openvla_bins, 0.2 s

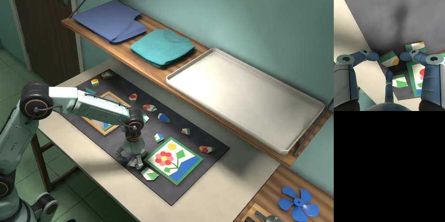R -145 211 1430, -8 72 69, 100 5 6, 53, tips 0 -34 135, 30 17 136, -30 17 136. Base. Camera 1178, 7 -72 -69

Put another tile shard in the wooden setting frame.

129 133 132 128 128 128 81 128 130 127 125 127 127 131 127 127 128 128 128
